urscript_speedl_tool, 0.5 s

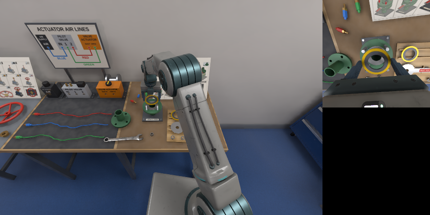R -60 594 597, -1 100 0, 100 1 0, 85. Base. Camera 741, 0 75 66, 100 0 0

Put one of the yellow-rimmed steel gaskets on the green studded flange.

speedl(in_tool([0.000, 0.000, 0.048, 0.00, 0.00, 0.00]), a=5)
rq_move(81)
set_base([0.000, 0.000, 0.000])
